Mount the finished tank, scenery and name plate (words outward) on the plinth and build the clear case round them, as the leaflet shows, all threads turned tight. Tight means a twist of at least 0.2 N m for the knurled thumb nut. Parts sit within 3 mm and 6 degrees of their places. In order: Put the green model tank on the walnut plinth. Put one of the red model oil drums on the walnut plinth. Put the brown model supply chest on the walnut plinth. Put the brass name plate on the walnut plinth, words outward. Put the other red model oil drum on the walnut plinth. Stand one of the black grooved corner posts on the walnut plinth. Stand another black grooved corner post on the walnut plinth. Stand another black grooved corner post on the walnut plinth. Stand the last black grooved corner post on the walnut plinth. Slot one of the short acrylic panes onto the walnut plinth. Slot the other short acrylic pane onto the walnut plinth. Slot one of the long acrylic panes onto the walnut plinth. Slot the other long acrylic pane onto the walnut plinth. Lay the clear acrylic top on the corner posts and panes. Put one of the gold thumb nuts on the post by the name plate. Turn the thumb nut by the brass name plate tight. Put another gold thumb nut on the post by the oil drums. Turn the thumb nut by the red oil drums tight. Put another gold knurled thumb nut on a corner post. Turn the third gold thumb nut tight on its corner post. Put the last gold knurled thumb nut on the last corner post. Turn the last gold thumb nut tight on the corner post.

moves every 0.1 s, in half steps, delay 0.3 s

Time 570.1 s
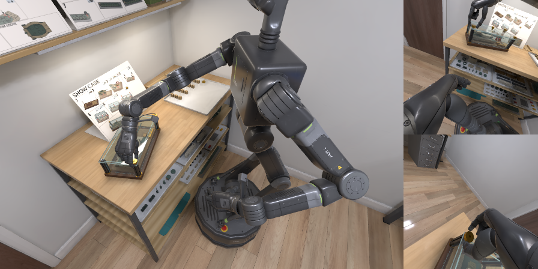C544 R429672379498600496490496401017t513525624i517569625m507544571r490542563l479540557e471626470 L521690357513566574598479502096t515512623i521394624m504394625r487393622l472396602e613639337

Rt501511500i500490499
Rt510514499i494486497
Rt512515498i492485495
Rt513509499i494491497
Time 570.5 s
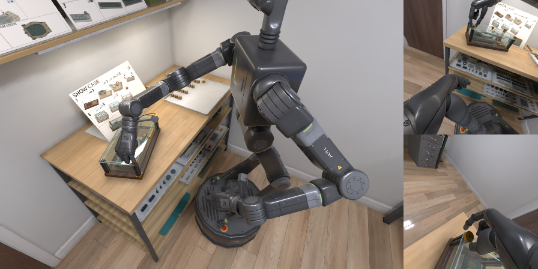C544 R428672379497600496490496401006t498532624i531562625m507544571r490542563l479540557e471626470 L521690357513566574598479502096t515512623i521394624m504394625r487393622l472396602e613639337

Ri494491496
Rt513510498i494491496
Rt513511497
Rt514513496i495490495
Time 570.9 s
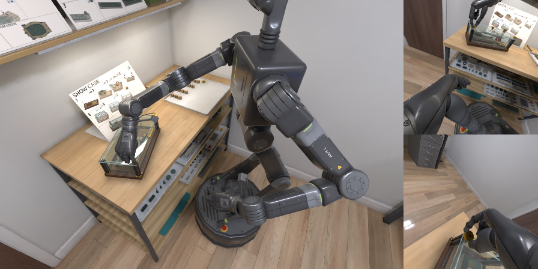C544 R428672379497600496490496401002t502534624i527558625m507544571r490542563l479540557e471626470 L521690357513566574598479502096t515512623i521394624m504394625r487393622l472396602e613639337

Rt514514495i495489495
Ri495488495
Rt511516495i495487495
Rt509516495
